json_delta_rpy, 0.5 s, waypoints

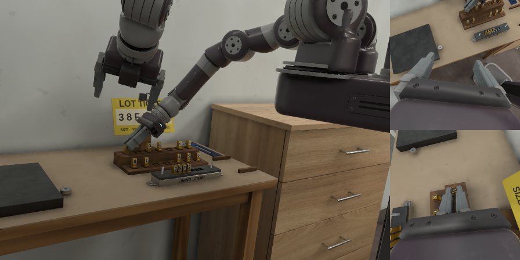R 641 -12 851, 31 68 -66, 91 -41 0, 12. L 393 297 1056, 53 -43 -73, -76 -63 -19, 94. Base. Camera -80 825 1147, 49 -85 -21, -85 -52 10

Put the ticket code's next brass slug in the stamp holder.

{"right": {"position": {"x": -16.5, "y": -1.3, "z": 20.5}, "grip": 0.00}, "left": {"position": {"x": 0.1, "y": -0.1, "z": 0.0}, "rotation": {"roll": 0.1, "pitch": 0.0, "yaw": 0.0}}}
